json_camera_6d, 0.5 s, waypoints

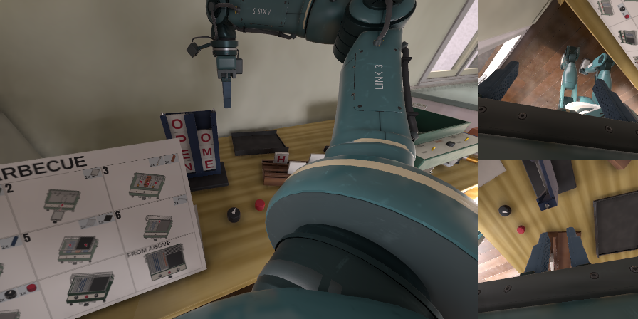R -37 -175 491, 0 81 58, -13 -57 81, 25. L -399 142 -55, -1 81 59, 64 -45 62, 110. Base. Head -50 36. Camera 1192, 0 -81 -59
{"right": {"position": [-0.037, -0.175, 0.491], "rotation": [-0.992, 0.077, -0.104, -0.129, -0.575, 0.808], "gripper": 0.025}, "left": {"position": [-0.399, 0.142, -0.055], "rotation": [-0.767, -0.379, 0.518, 0.641, -0.446, 0.624], "gripper": 0.110}, "base": [0.000, 0.000, 0.000], "head": [-0.873, 0.628]}

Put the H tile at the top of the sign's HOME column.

{"right": {"position": [0.120, -0.092, 0.594], "rotation": [-0.998, -0.036, 0.048, 0.060, -0.579, 0.813], "gripper": 0.025}, "left": {"position": [-0.399, 0.142, -0.055], "rotation": [-0.767, -0.379, 0.518, 0.641, -0.446, 0.625], "gripper": 0.110}, "base": [0.000, 0.000, 0.000], "head": [-0.871, 0.626]}
